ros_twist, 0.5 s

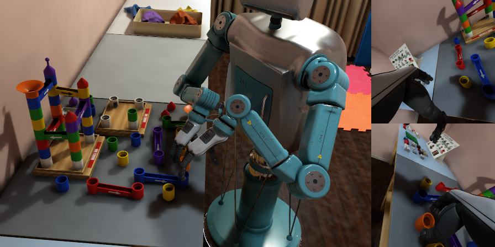R 395 -16 798, -1 1 -100, 98 18 -1, 48, tips 15 15 124, 21 79 126, 5 78 126. L 462 167 916, 0 0 -100, -100 0 0, 96, tips 15 12 123, 21 -106 124, 4 -106 125. Base. Camera 960 863 1663, -44 -69 -57, -86 51 4

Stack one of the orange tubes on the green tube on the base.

right_twist: {linear: {x: -0.001, y: 0.001, z: -0.040}, angular: {x: 0.00, y: 0.00, z: 0.00}}
right_gripper: {position: 0.032}
right_thumb: {thumb_x: 0.000, thumb_y: 0.012, thumb_z: 0.000}
right_index: {index_x: 0.000, index_y: -0.020, index_z: 0.000}
right_middle: {middle_x: 0.000, middle_y: -0.022, middle_z: 0.000}
left_twist: {linear: {x: 0.000, y: 0.000, z: 0.000}, angular: {x: 0.00, y: 0.00, z: 0.00}}
left_gripper: {position: 0.096}
left_thumb: {thumb_x: 0.000, thumb_y: 0.000, thumb_z: 0.000}
left_index: {index_x: 0.000, index_y: 0.000, index_z: 0.000}
left_middle: {middle_x: 0.000, middle_y: 0.000, middle_z: 0.000}
cmd_vel: {linear: {x: 0.000, y: 0.000}, angular: {z: 0.000}}
